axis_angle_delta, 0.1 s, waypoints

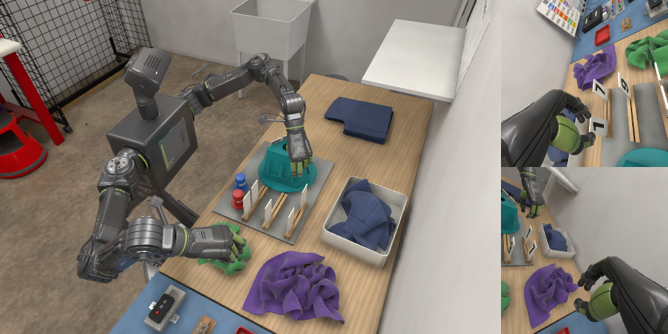R 506 -377 321, 20 16 -97, 74 62 26, 21, tips 15 29 124, 23 65 125, 6 65 125, -10 40 66, -22 40 59. L 541 65 205, 7 9 -99, -48 88 4, 24, tips 15 -28 125, 24 -66 126, 7 -66 125, -10 -40 66, -22 -39 59. Base. Camera 749 -730 1020, -31 64 -70, 92 40 -4

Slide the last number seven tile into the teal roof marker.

right position: 0.0 0.1 0.1; rotation: -0.64 -0.24 0.73 0.4; gripper: 2.1; thumb: 0.0 0.0 0.0; index: 0.0 0.1 0.0; middle: 0.0 0.1 0.0; ring: 0.0 -0.1 -0.1; little: 0.0 0.0 0.0
left position: 1.0 -4.4 -0.8; rotation: -0.11 0.02 0.99 17.9; gripper: 2.4; thumb: 0.0 0.0 0.0; index: 0.0 -0.1 0.0; middle: 0.0 0.0 0.0; ring: 0.0 -0.1 0.0; little: 0.0 0.0 0.0
base: 0.0 0.0 0.0
